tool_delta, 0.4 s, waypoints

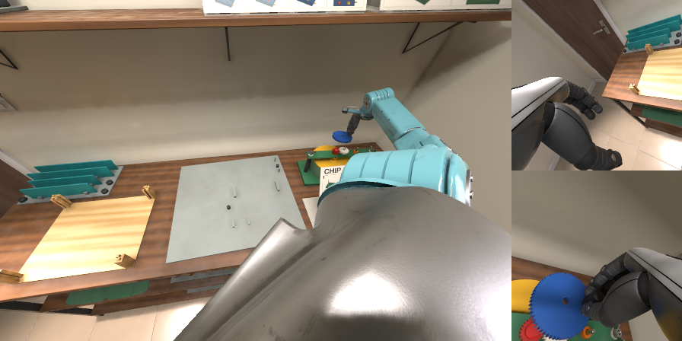R 432 455 652, 0 100 1, 40 0 91, 7, tips 15 35 124, 24 58 126, 6 56 126. L -558 240 -122, 0 100 0, 89 0 -45, 60, tips 15 -9 125, 23 -84 126, 7 -85 126. Base. Head -49 48. Camera 704, 0 74 67, 100 0 0

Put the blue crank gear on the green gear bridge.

R424513513500499501493t501525490i497486494m499487493 L500500500500500500501t500500500i500500500m500500500
